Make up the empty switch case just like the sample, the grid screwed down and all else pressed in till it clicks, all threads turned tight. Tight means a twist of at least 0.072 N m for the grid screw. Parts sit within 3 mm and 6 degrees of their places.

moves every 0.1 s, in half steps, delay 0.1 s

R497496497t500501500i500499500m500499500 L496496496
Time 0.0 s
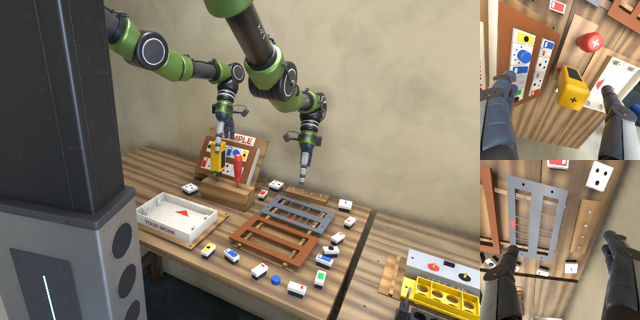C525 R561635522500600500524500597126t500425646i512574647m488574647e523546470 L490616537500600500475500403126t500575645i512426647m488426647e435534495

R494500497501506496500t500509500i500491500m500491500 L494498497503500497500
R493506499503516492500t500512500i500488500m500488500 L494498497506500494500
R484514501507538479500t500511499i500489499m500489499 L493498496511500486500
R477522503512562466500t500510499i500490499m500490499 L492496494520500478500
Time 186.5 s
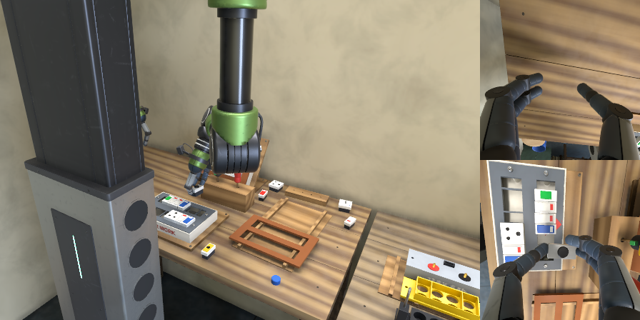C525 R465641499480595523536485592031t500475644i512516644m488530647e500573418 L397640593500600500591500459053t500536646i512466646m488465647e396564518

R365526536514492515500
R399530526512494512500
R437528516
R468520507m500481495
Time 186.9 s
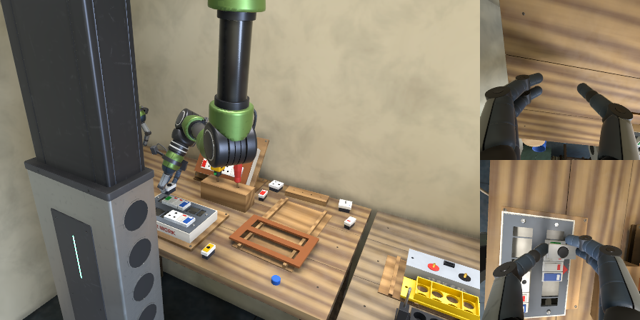C525 R443645505472592529531480593031t500475644i512516644m488530647e498573428 L396640593500600500591500459053t500536646i512466646m488465647e396564518

R487512502502500504500
hold
hold
hold
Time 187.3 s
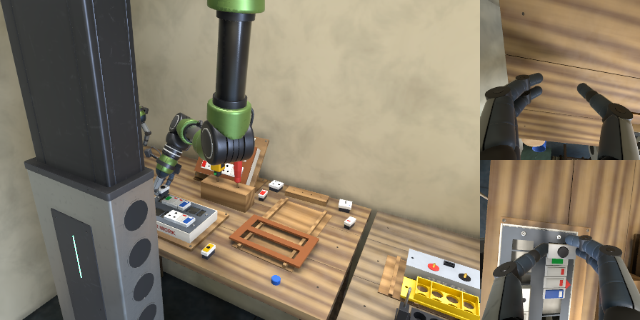C525 R438647506470590530531479593031t500475644i512516644m488530647e496573430 L397640593500600500591500459053t500536646i512466646m488465647e396564518

hold
R501498498
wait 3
R502506497
R502512497
R500520496
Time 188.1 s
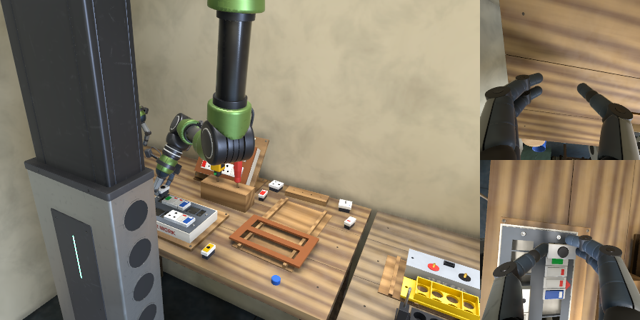C525 R438647507470590530531479593031t500475644i512516644m488530647e496573430 L396640593500600500591500459053t500536646i512466646m488465647e396564518

R499524497
R499526497
R499522497
R499518497
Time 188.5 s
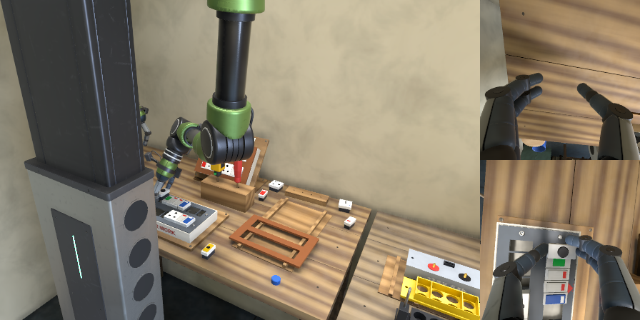C525 R438651506470590530531479593031t500475644i512516644m488530647e496573430 L396640593500600500591500459053t500536646i512466646m488465647e396564518

R499512497
R501508498
Rt500510498m500481494
hold
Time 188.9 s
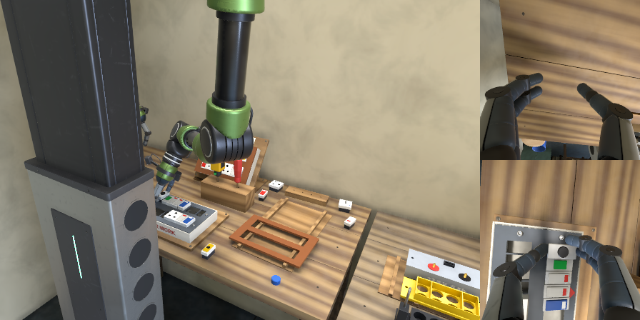C525 R438653506470590530531479593031t500475644i512516644m488530647e496573431 L396640593500600500591500459053t500536646i512466646m488465647e396564518

hold
R502500497t500506499m500491498
R502498497t500501500m500501501
Rt500499500i500502500m500502501
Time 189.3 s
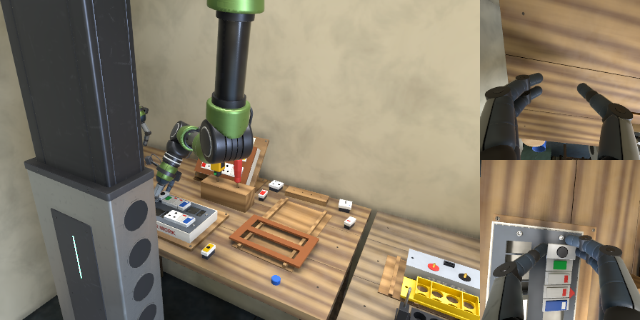C525 R438653506470590531531479593032t500474645i512516644m488529646e496573431 L396640593500600500591500459053t500536646i512466646m488465647e396564518

R502492497t500498499i500503500m500503500
R501476498t500496499i500505500m500503499
R501458498499500497500t500492500i500512501m500506499
R502452504496502486500i500513502m500504500
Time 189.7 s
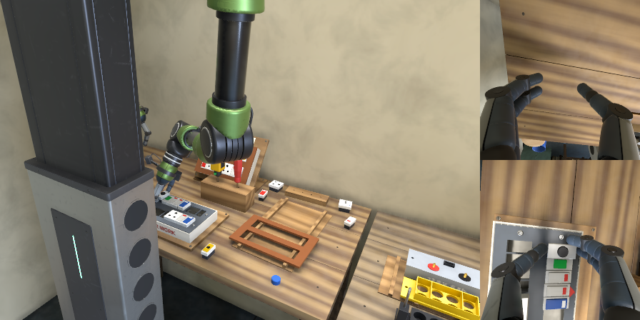C525 R438652506470590530531479593037t500472644i512519644m488533647e496573431 L396640593500600500591500459053t500536646i512466646m488465647e396564518

R505458512491504472500i500511502m500501500
R509472528487506460500i500507501m500498500
R512484542483506450500i500504501
R513494545482508448500
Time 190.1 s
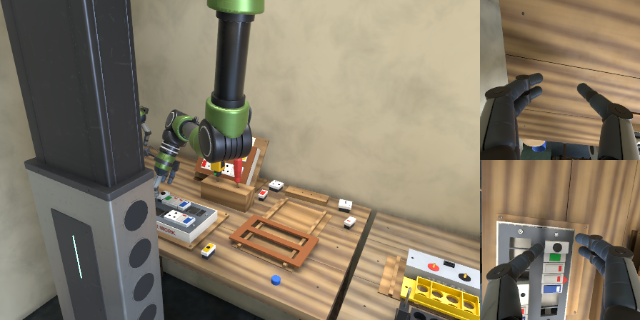C525 R439646508481594528530479593052t500465645i512532646m488536647e494573434 L397640593500600500591500459053t500536646i512466646m488465647e396564518

R510500538486508450500
R507508523489506463500
R507516509
R505522499
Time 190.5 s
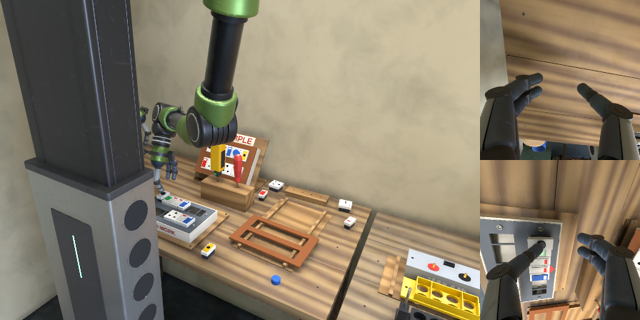C525 R442646515507598519529479594053t500465645i512534647m488535647e486569447 L396641593500600500591500459053t500536646i512466646m488465647e396564518

R504526493
R505528491t500499501
R505528491
Rt500497502
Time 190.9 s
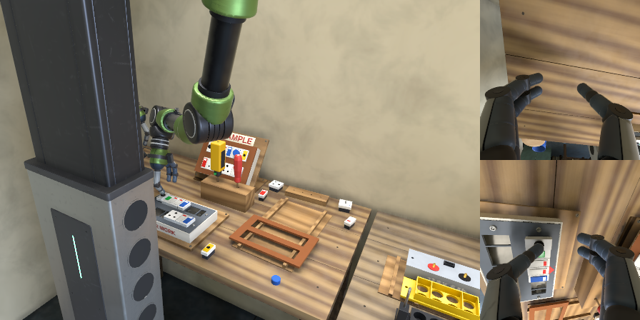C525 R442649515510598518529480594051t500466644i512534647m488535647e484568449 L397640593500600500591500459053t500536646i512466646m488465647e396564518

R508520495
Rt500495502
Rt500494502
hold
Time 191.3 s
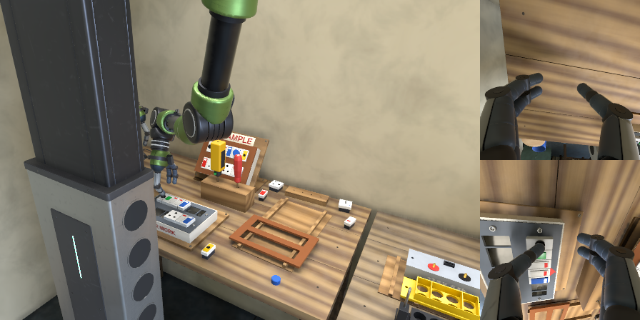C525 R442650514510598517529481594050t500467645i512534647m488535647e484568450 L396640593500600500591500459053t500536646i512466646m488465647e396564518

Rt500494502
Rt500493502
hold
R505512496t500492501
R506510494
R507496500504502498500t500492501
R511476509504508498500t500492501
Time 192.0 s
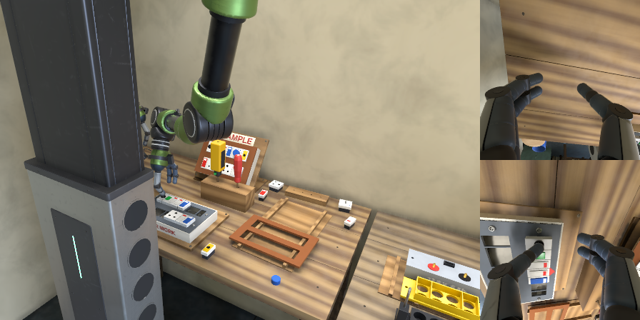C525 R442650515510598517529481594052t500466645i512534647m488535647e484568450 L396640593500600500591500459053t500536646i512466646m488465647e396564518

R523448532503522499500
R539418565502540504500t500498500
R559402593501554505500t500504500
R577396606501560505500t500505499
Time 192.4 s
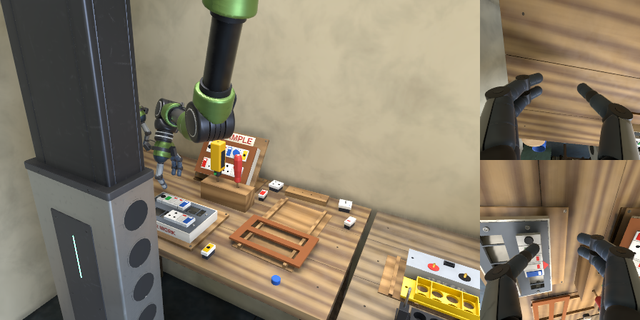C525 R446642520512598517541480589058t500459646i512534647m488535647e485568450 L397640593500600500591500459053t500536646i512466646m488465647e396564518

R592398608503560506500
R604402603505556508500
R615408596509548508500t500501500
R625414588515540506500
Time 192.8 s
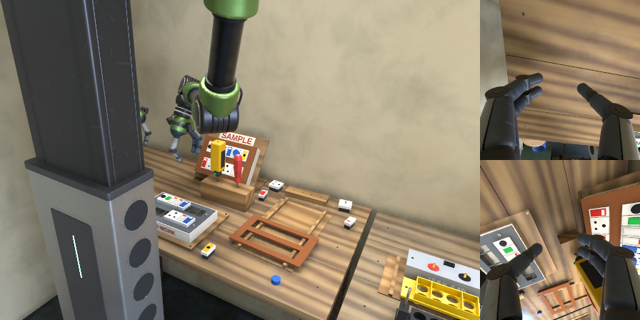C525 R460627538513598514567481571054t500464645i512534647m488535647e488566458 L396640593500600500591500459053t500536646i512466646m488465647e396564518

R635422578521530503500
R646430567526518499500
R653440555532506493500
R660450543535494488500
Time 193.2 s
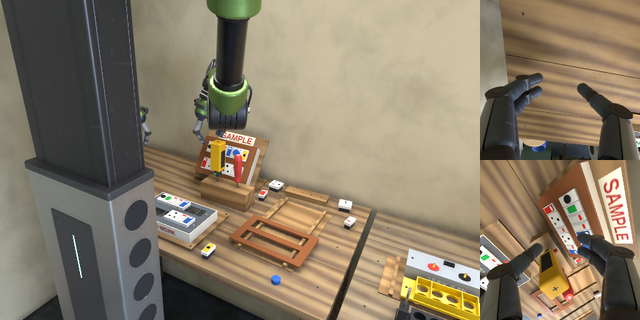C525 R481615551513597522578476558053t500464645i512534647m488535647e495565462 L397640593500600500591500459053t500536646i512466646m488465647e396564517

R667464529537482480500
R671476513538468471500
R671490494535458460500
R670506475527450451500
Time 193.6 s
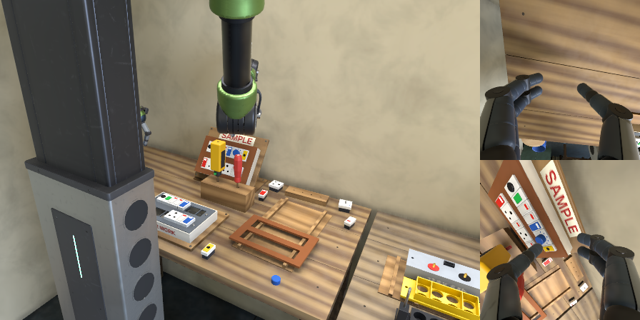C525 R507609556519589543569457558053t500464645i512534647m488535647e501567459 L397640593500600500591500459053t500536646i512466646m488465647e396564518

R664526458515446444500
R659544443502444441500
R651560433489444440500
R645572428481446442500
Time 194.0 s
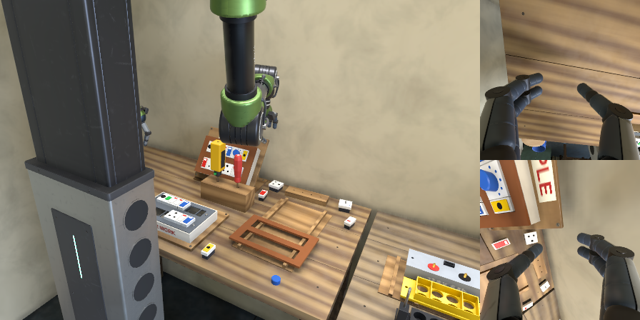C525 R533612551528578557535437569053t500464645i512534647m488535647e505570449 L396640593500600500591500459053t500536646i512466646m488465647e395564518

R640580424473446443500
R637586425471444446500
R637590425468440448500
R637592430467436453500
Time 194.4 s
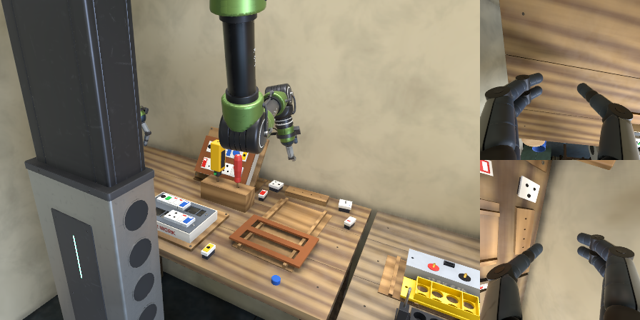C525 R556624540534575556494442581053t500464645i512534647m488535647e506571442 L396640593500600500591500459053t500536646i512466646m488465647e395564518

R637592432468432456500
R640590436471426459500
R644588436475422460500
R645584435479420460500
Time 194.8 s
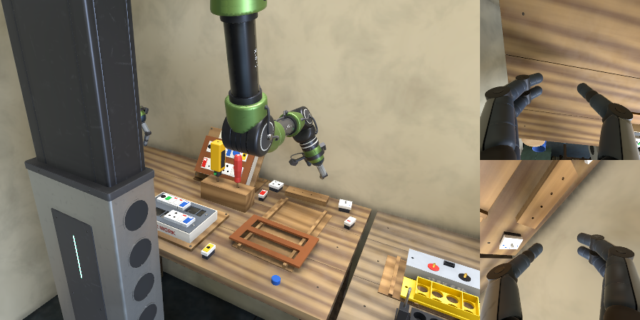C525 R577639530530577556453461579053t500464645i512534647m488535647e508571440 L397640593500600500591500459053t500536646i512466646m488465647e395564518

R635578436485424463500
R616570441489434468500
R584558452492452474500
R552542468497470482500
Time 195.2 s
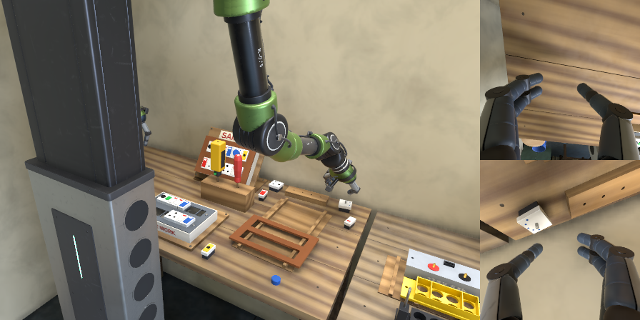C525 R598651521521577560420479556053t500464645i512534647m488535647e515570441 L397640593500600500591500459053t500536646i512466646m488465647e395564518

R522528483
hold
hold
hold
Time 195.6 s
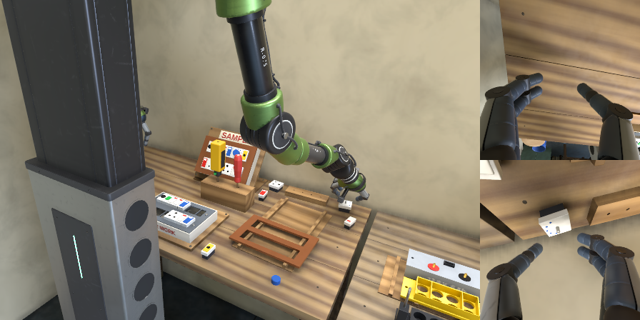C525 R603655519520577561414484548053t500464645i512534647m488535647e519569442 L397640593500600500591500459053t500536646i512466646m488465647e395564518

hold
hold
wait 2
R501508498
R500520500
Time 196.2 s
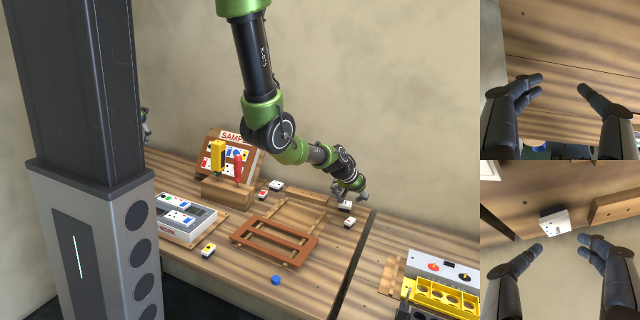C525 R603655519520577561414485548053t500464645i512534647m488535647e519569442 L397640593500600500591500459053t500536646i512466646m488465647e395564518

R500534500
R500542500500502500500t500504500i500496500m500496500
R498536499t500511500i500489500m500489500
R498528499t500504499i500497499m500497499
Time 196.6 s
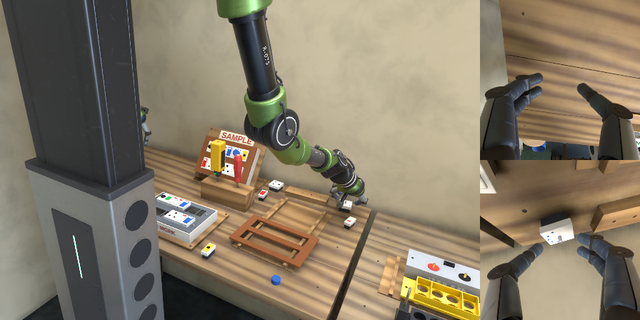C525 R603661519521577561414484548049t500466646i512532647m488533647e522568444 L397640593500600500591500459053t500536646i512466646m488465647e396564518

Rt500502500i500499500m500498500
Rt500502500i500498500m500499500
Rt500508499i500493499m500494499
R499498497t500513497i500489498m500490498
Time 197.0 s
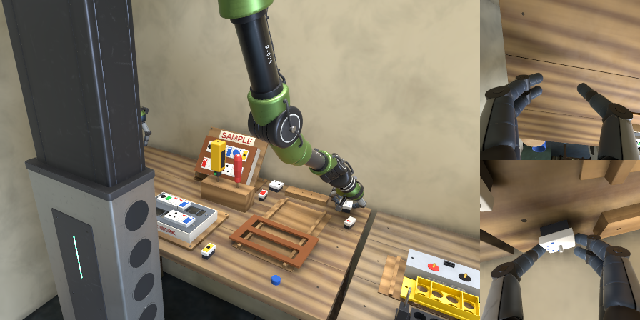C525 R603663519521577561414484549041t500471645i512529647m488528646e524567446 L397640593500600500591500459053t500536646i512466646m488465647e395564518

Rt500514496i500487497m500490498
hold
Rt500509498i500488498m500496500
Ri500488497m500497499
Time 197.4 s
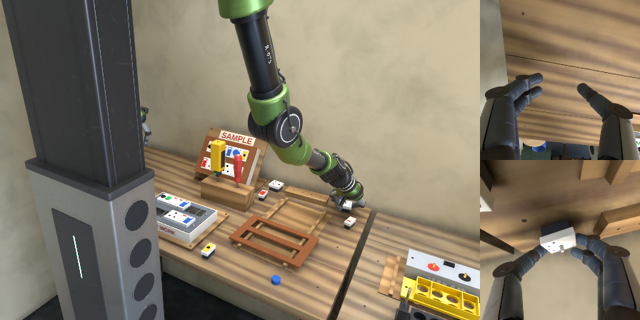C525 R603663519521577561414484549035t500474645i512529647m488523646e524567446 L397640593500600500591500459053t500536646i512466646m488465647e395564518

hold
hold
R499496497
R501488498
